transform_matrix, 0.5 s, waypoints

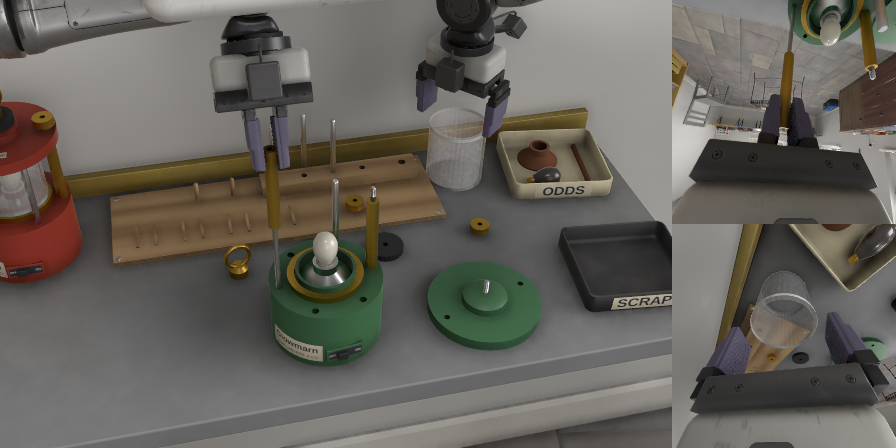R 418 -241 102, 0 0 -100, -76 -65 0, 94. L 166 55 253, -53 0 -85, -1 -100 0, 13. Base. Camera -558 140 786, 74 -16 -65, -21 -98 0
right matrix: 0.653 -0.757 -0.003 0.418 -0.757 -0.653 0.004 -0.241 -0.005 -0.001 -1.000 0.102; gripper: 0.094
left matrix: 0.850 -0.006 -0.526 0.166 -0.006 -1.000 0.002 0.055 -0.526 0.001 -0.850 0.253; gripper: 0.013
base: 0.000 0.000 0.000

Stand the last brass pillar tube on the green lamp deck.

right matrix: 0.653 -0.757 -0.003 0.419 -0.757 -0.653 0.004 -0.241 -0.005 -0.001 -1.000 0.102
left matrix: 0.850 -0.007 -0.526 0.166 -0.006 -1.000 0.002 0.055 -0.526 0.001 -0.850 0.247; gripper: 0.009
